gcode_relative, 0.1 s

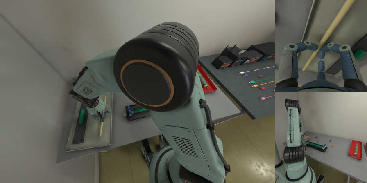R 309 360 29, 0 1 -100, 17 99 1, 6, tips 0 -18 132, 6 4 133, -6 5 132. Base. Head -14 56. Camera 51 193 591, 54 -14 -83, -24 -97 0

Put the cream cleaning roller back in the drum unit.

G91 G1 X-0.3 Y-10.8 Z12.6 A0.1 B-0.1 C-3.9 S0.0
